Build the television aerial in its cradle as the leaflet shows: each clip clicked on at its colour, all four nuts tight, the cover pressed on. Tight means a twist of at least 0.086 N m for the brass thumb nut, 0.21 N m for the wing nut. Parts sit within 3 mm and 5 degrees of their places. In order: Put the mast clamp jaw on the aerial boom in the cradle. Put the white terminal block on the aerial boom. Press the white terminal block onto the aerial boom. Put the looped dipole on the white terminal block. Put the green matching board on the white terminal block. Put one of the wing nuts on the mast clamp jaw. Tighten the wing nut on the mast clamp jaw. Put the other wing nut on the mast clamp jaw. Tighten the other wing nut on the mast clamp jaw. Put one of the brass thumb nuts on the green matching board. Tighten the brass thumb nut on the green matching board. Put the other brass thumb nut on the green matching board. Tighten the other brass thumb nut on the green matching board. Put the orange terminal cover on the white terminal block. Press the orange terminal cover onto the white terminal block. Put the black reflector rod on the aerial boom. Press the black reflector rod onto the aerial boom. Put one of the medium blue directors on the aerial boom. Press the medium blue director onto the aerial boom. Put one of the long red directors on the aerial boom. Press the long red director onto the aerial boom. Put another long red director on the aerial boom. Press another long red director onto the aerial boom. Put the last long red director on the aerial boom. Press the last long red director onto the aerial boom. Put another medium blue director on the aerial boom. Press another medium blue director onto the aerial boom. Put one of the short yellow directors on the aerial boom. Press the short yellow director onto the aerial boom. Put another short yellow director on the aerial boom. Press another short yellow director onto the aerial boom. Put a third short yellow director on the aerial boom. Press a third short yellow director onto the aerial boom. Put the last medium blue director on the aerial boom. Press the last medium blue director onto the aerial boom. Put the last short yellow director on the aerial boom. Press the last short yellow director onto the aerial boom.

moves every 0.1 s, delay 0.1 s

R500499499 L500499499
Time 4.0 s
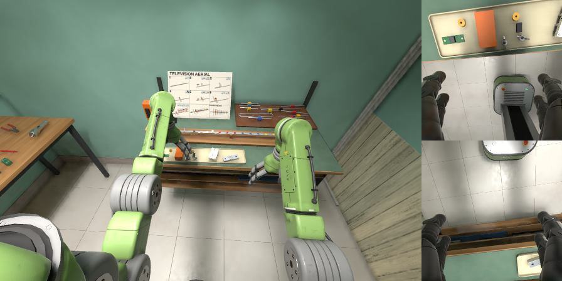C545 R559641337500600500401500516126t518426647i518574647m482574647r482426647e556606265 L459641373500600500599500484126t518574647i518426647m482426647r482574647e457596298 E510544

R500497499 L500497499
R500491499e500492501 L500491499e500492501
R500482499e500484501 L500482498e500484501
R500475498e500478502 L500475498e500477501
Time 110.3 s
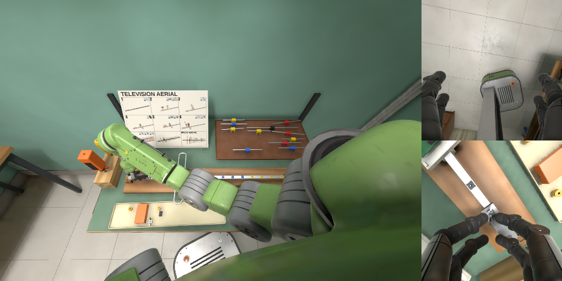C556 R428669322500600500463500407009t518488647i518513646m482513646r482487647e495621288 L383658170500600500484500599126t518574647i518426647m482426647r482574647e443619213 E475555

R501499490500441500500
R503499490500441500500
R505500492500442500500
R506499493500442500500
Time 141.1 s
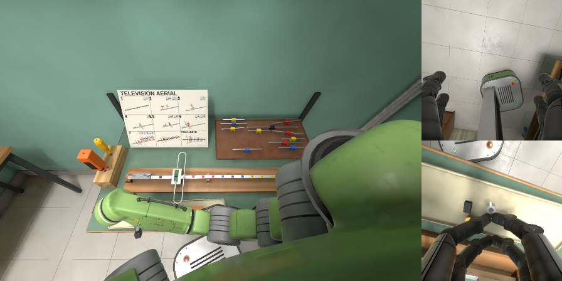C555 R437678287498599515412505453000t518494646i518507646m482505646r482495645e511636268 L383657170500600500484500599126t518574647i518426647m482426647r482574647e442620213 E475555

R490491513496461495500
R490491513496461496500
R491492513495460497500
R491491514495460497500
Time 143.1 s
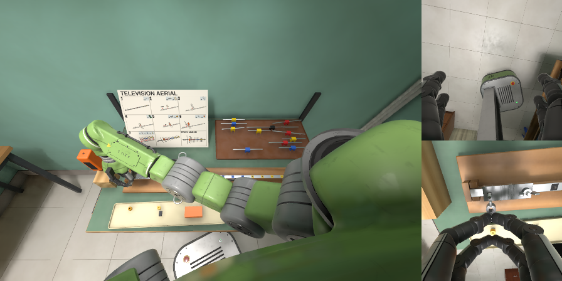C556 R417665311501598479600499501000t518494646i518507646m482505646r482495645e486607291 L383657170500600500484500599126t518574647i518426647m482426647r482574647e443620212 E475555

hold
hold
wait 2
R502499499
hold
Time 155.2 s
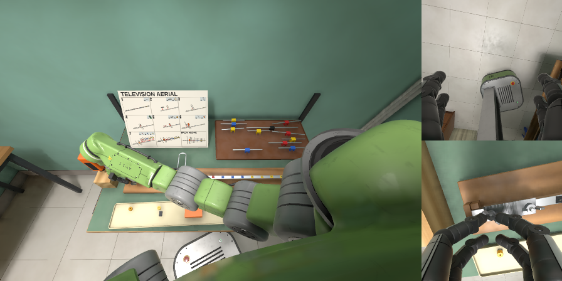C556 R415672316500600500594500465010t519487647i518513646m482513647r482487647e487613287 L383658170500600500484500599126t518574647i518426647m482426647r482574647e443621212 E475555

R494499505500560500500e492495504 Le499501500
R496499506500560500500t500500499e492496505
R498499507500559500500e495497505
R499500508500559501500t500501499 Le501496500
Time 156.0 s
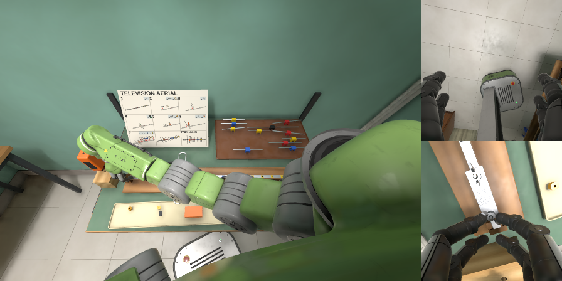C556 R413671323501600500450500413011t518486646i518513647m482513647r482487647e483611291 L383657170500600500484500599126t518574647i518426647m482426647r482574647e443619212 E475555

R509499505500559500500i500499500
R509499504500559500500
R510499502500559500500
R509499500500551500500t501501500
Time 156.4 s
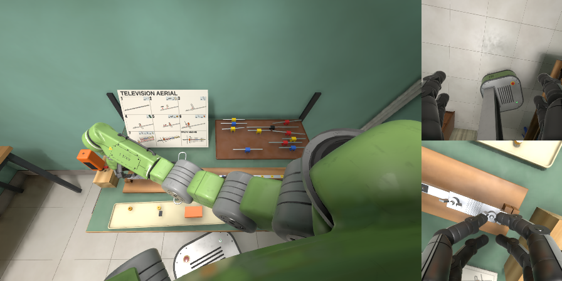C556 R416671325500600499402500481011t518487647i518514647m482513647r482487647e485615291 L383657170500600500484500599126t518574647i518426647m482426647r482574647e443619212 E475555

R503499499500511500500i500498500
R497499499500468500500
R493495497500446500500
R493491496500441500500
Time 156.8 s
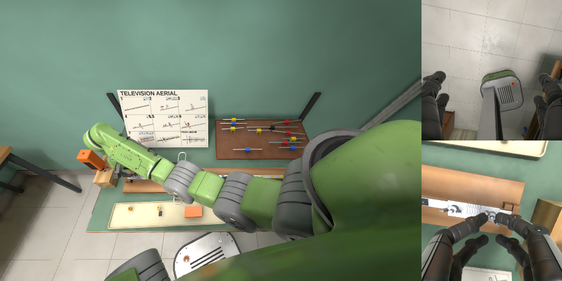C556 R415670324501600499409500459009t519488647i518513647m482513647r482487647e484613291 L383657170500600500484500599126t518574647i518426647m482426647r482574647e443619212 E475555

R494491494500441500500t500499500i500501500
R496494492500440500500i500501500
R497496491500440501500
R499498491500441501500
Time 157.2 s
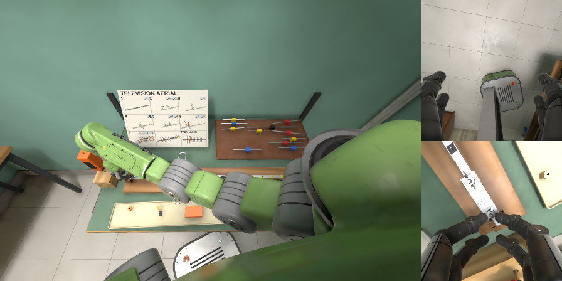C556 R413667322500600500472500404010t519487647i518513647m482513647r482487647e483610290 L383657170500600500484500599126t518574647i518426647m482426647r482574647e443619212 E475555

R501499491501441500500
R503499491501441500500
R505499491500441500500
R507499492500441500500
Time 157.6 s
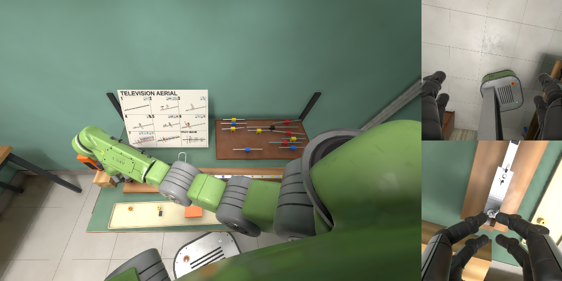C556 R413667318500600500555500416010t519487647i518513647m482513647r482487647e484610288 L383657170500600500484500599126t518574647i518426647m482426647r482574647e443619212 E475555

R509499493500441500500
R509500495500441500500
R510501497500441499500
R510504499500445499500e507494498 Le499501500
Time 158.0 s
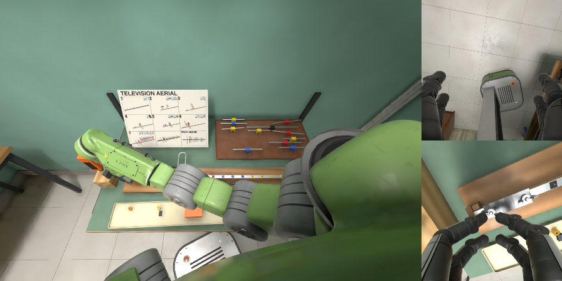C556 R416667316500600500597500477010t519487647i518513647m482513647r482487647e487610287 L383657170500600500484500599126t518574647i518426647m482426647r482574647e443619213 E475555

R507507500500465500500e505496499 Le499502500
R502508499500490501500
R498506499500522500500
R494501500500546500500
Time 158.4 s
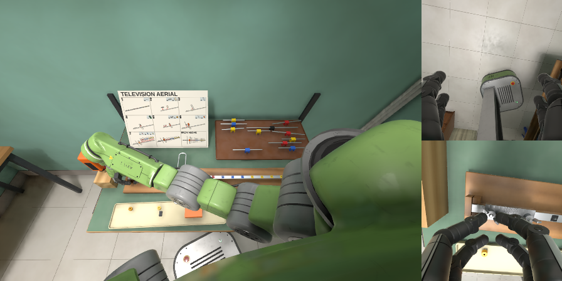C556 R417672316500600500600500505011t519487647i518513647m482513647r482487647e488611286 L383658170500600500484500599126t518574647i518426647m482426647r482574647e443620212 E475555

R492499502500557500500
R493499503500559500500
R495499505500559501500
R496499507501560501500i500498499
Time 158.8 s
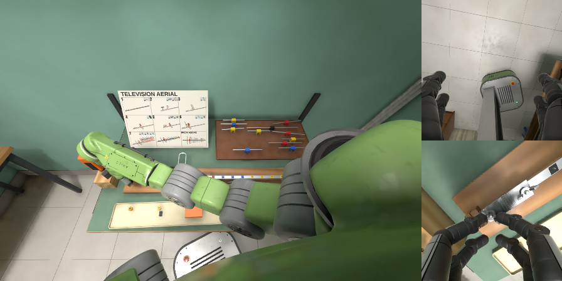C556 R414672317500600500571500429012t519486647i518514647m482513647r482487647e485611288 L383658170500600500484500599126t518574647i518426647m482426647r482574647e443620212 E475555

R497500508500560500500
R499499508500559500500
R502499508500559500500t500501500
R503499508500559500500
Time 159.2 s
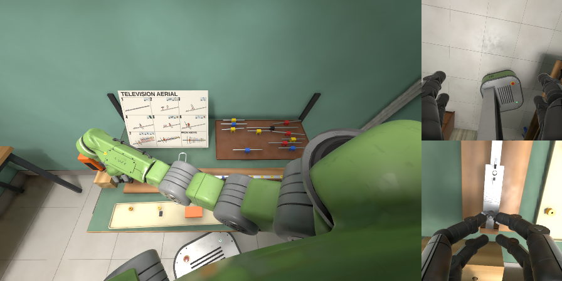C556 R413672321501600500491500400011t518486647i518513647m482513647r482487647e483611290 L383658170500600500484500599126t518574647i518426647m482426647r482574647e443620212 E475555

R505499508500559501500t500502499
R507499507500559501500
R509499505500559500500
R509499503500559500500i500499500
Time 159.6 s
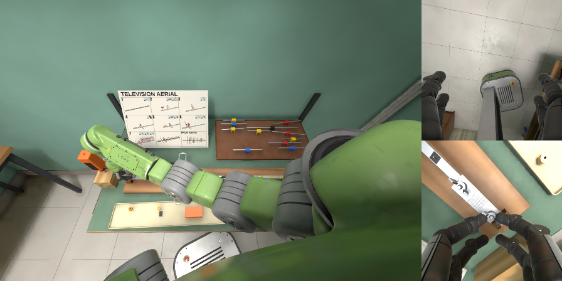C556 R414672324500600500425500434010t518487646i518514647m482513647r482487647e484613291 L383658170500600500484500599126t518574647i518426647m482426647r482574647e443620212 E475555

R510500502500559500500
R509499501500551500500
R503499500500511500500
R497498499500468500500t501501500
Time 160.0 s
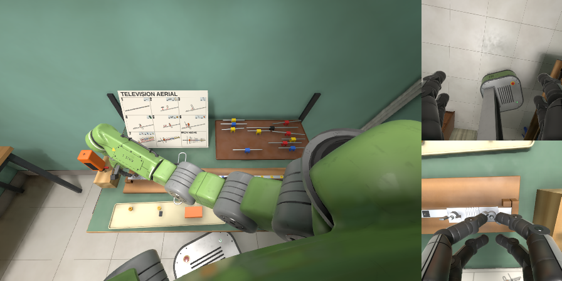C556 R417672325500600500400500497011t518487646i518514647m482513647r482487647e486616291 L383658170500600500484500599126t518574647i518426647m482426647r482574647e443620212 E475555

R493495497500446500500
R492491495500441500500
R494491494500441500500t500499500
R496493492500441500500
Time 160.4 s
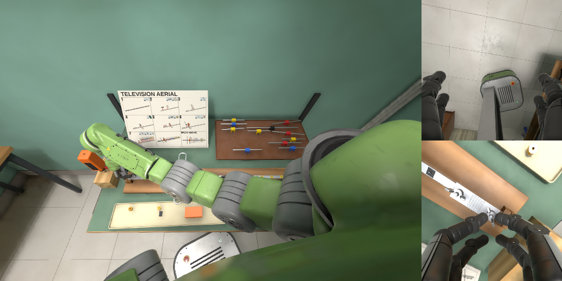C556 R414669323501600500434500425009t519488646i518513647m482513647r482487647e483612291 L383658170500600500484500599126t518574647i518426647m482426647r482574647e443620212 E475555

R498496491500440500500
R499498491500440500500
R501499491500441500500
R503499491500441500500
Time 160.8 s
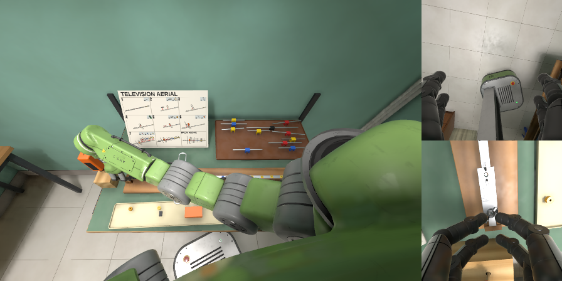C556 R412668320501600500515500401010t519487646i518513647m482513647r482487647e483610289 L383658170500600500484500599126t518574647i518426647m482426647r482574647e443620212 E475555

R505500491500441500500
R507499492500441500500
R508499493500441500500
R509499495500445500500
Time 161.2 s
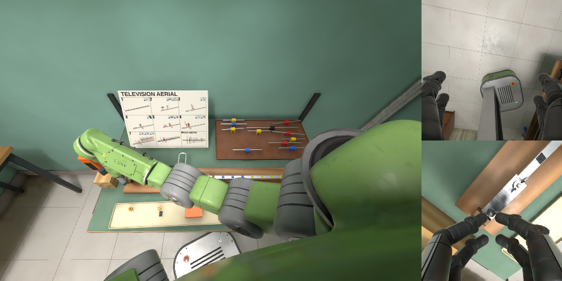C556 R415668317500600500585500447010t519487646i518513647m482513647r482487647e486611287 L383658170500600500484500599126t518574647i518426647m482426647r482574647e443620212 E475555

R506500497500465500500
R503499499500487500500
R502499500500498500500
hold
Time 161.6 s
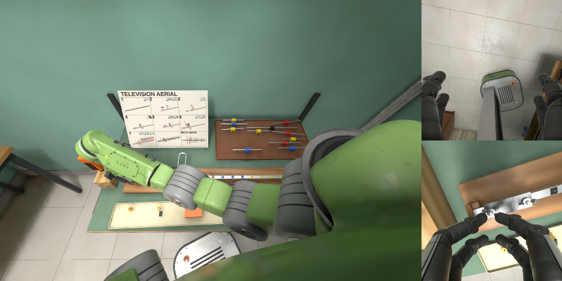C556 R416668316500600500597500476010t519487646i518513647m482513647r482487647e487611287 L383658170500600500484500599126t518574647i518426647m482426647r482574647e443620212 E475555

hold
R505501499500476500500
R508504499500456500500
R507507499500466500500
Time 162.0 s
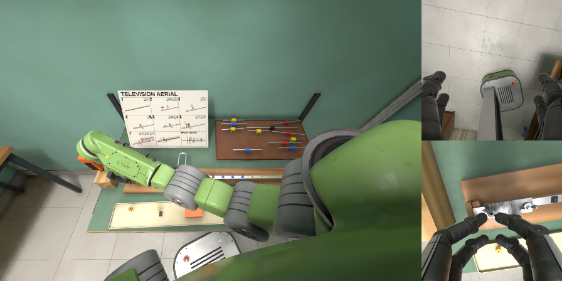C556 R417669316500600500600500507010t519487646i518513647m482513647r482487647e489611286 L383658170500600500484500599126t518574647i518426647m482426647r482574647e443620212 E475555

R503508500500491501500
R498506500500522500500
R494502500500545500500
R492499501500557500500
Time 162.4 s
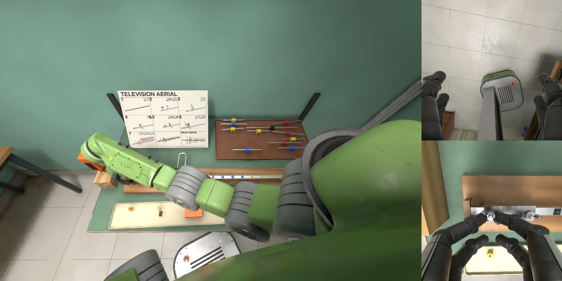C556 R416672316500600500599500485011t519486646i518513647m482513647r482487647e487612287 L383658170500600500484500599126t518574647i518426647m482426647r482574647e443620212 E475555

R493499503500559501500
R494499505500559501500
R496499507500559500500e492494505 Le499501500
R497499508500559500500e492495505
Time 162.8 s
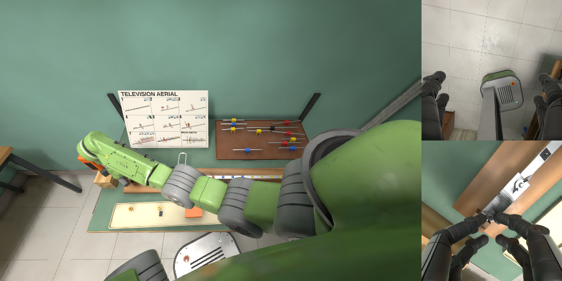C556 R413672318500600500553500415011t518486647i518513647m482513647r482487647e484611288 L383658170500600500484500599126t518574647i518426647m482426647r482574647e443620212 E475555

R499499508500559500500e496497505
R502499508500560500500t500502501
R503499508500560500500t500502501
R505500508500560500500t500502500
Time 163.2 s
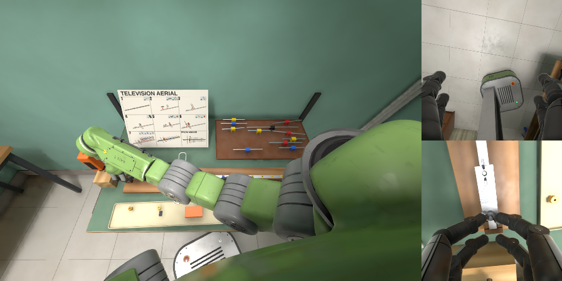C556 R413671322501600500470500405011t518487648i518513647m482513647r482487647e483610290 L383657170500600500484500599126t518574647i518426647m482426647r482574647e443620212 E475555

R507500507500559500500
R509500505500559501500i500499499
R510500503500559501500t501501499
R510499502500559500500i500498499
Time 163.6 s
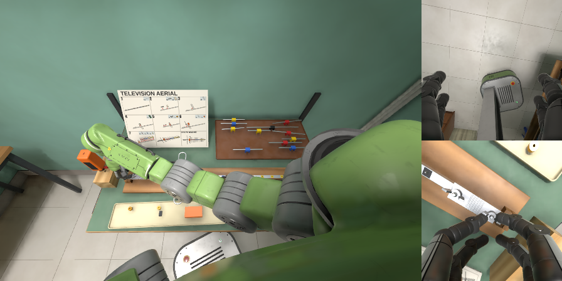C556 R415671324500600500408500461010t518487647i518514647m482513647r482487647e485614291 L383657170500600500484500599126t518574647i518426647m482426647r482574647e443620212 E475555

R509499501500551500500
R503499499500511500500
R496498498500468500500
R493494497500445500500
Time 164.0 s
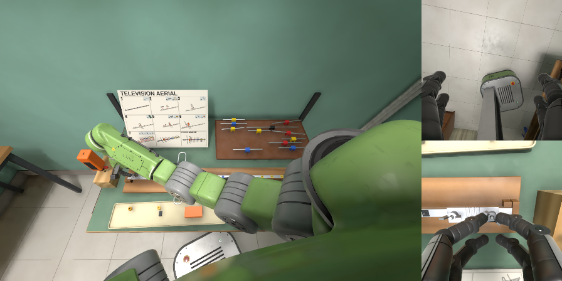C556 R416671325500600500402500480009t519488647i518513646m482513647r482487647e485615291 L383657170500600500484500599126t518574647i518426647m482426647r482574647e442620212 E475555

R493492496500441500500
R494492494501441500500t500499500i500500501
R495493493501440500500
R498496491500440500500
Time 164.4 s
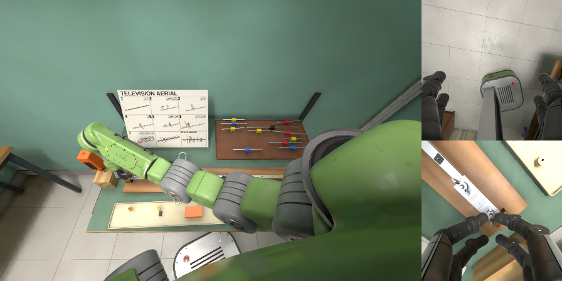C556 R413668322500600500452500412009t519487646i518513647m482513647r482487647e483611291 L383657170500600500484500599126t518574647i518426647m482426647r482574647e443620212 E475555

R500497491500441500500
R502499491500442500500
R503499491500441500500
R504499491500441500500
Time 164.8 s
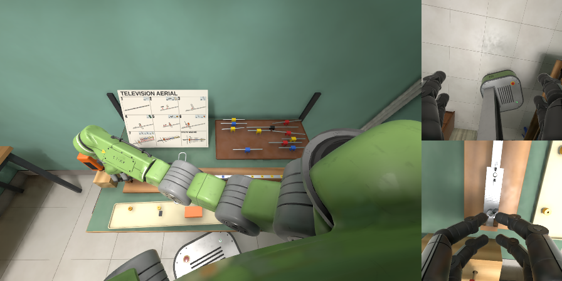C556 R413668319500600500536500407010t519487647i518513647m482513647r482487647e484610289 L383657170500600500484500599126t518574647i518426647m482426647r482574647e443620212 E475555

R506500492500441500500
R508500493500441500500
R510500495501441500500
R510501497501441500500
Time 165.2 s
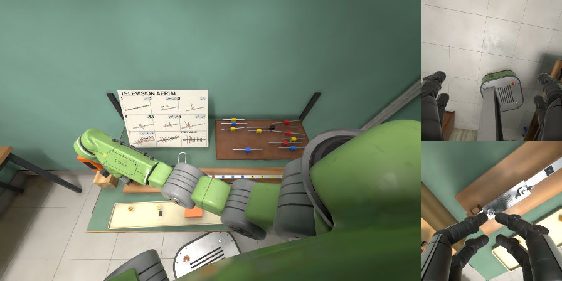C556 R415668316500600500594500467010t519487647i518513647m482513647r482487647e487610287 L383657170500600500484500599126t518574647i518426647m482426647r482574647e443620212 E475555

R510503499500445500500
R507506499500465500500
R503508499500491500500e500497500
R497506500500522500500
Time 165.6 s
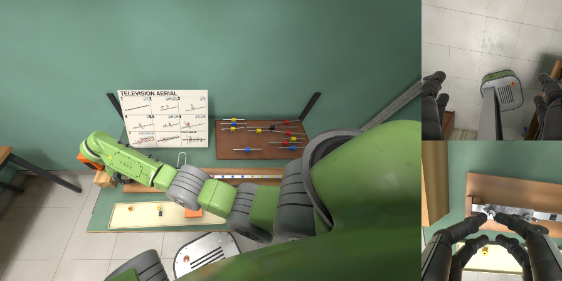C556 R418671316500600500599500516010t519487647i518513647m482513647r482487647e489610286 L383657170500600500484500599126t518574647i518426647m482426647r482574647e442620212 E475555

R493501501500545500500
R493500501500556500500
R493499503500559501500i500500499
R495500505500560501500
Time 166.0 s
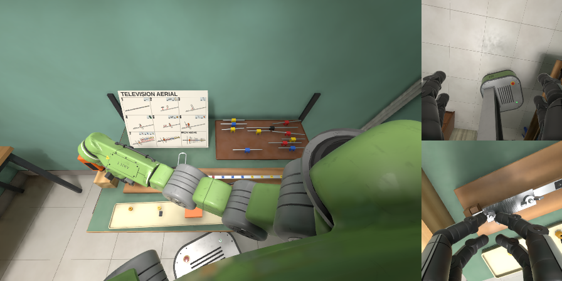C556 R414672317500600500584500446011t519486647i518513647m482513647r482487647e486611287 L383658170500600500484500599126t518574647i518426647m482426647r482574647e443621212 E475555

R496499506500560500500
R497499507500559500500t500501500
R499499508500559501500
R501499508500559501500t500502500
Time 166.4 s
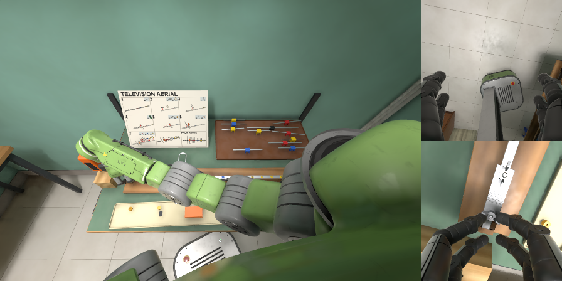C556 R413672320500600500513500401012t518486647i518514646m482513647r482487647e484611289 L383658170500600500484500599126t518574647i518426647m482426647r482574647e443621212 E475555

R503499508500560500500i500499500
R505500508500560500500
R507500507500559501500t500502499
R509500505500559501500t500502499
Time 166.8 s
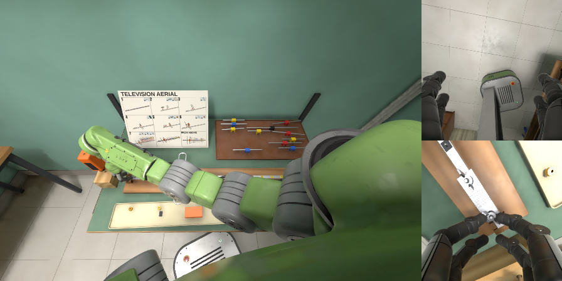C556 R414672323500600500433500426011t518487647i518514647m482513647r482487647e484612291 L383658170500600500484500599126t518574647i518426647m482426647r482574647e443621212 E475555

R510500503500559500500t500502499
R510499502500559500500i500498500
R509499501500551500500
R502499500500511500500i500497499
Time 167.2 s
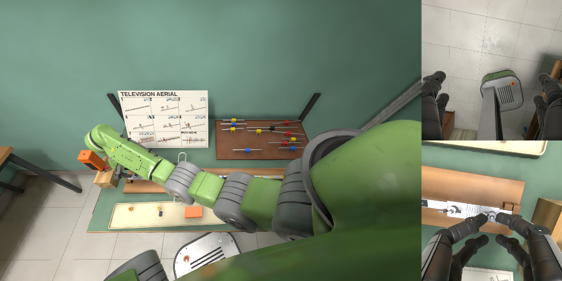C556 R417672325500600500400500491011t518487646i518514647m482513647r482487647e485615291 L383658170500600500484500599126t518574647i518426647m482426647r482574647e443621212 E475555

R496498499500468500500
R493495497500446500500
R493491495500441500500i500499500
R494491494500440500500t500499501i500501501
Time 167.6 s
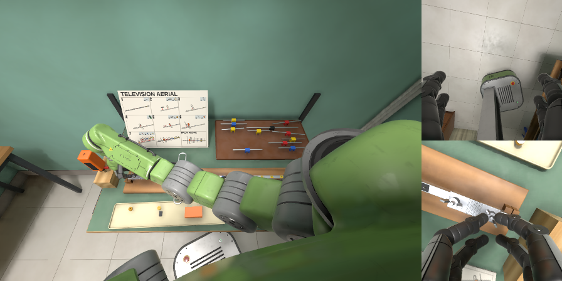C556 R414670324501600500419500441007t518488646i518512646m482513647r482487647e484613291 L383658170500600500484500599126t518574647i518426647m482426647r482574647e443621212 E475555

R495493493500440500500
R497496491500441500500t500499500i500501500
R500498490500441500500
R502499491500441500500
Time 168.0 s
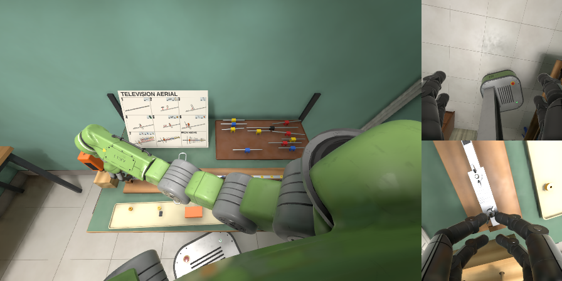C556 R413669321501600500494500400009t518487647i518513647m482513647r482487647e483611290 L383658170500600500484500599126t518574647i518426647m482426647r482574647e443621212 E475555

R503499491500441500500
R505499491500441500500
R506499492500441500500
R508500494500441500500
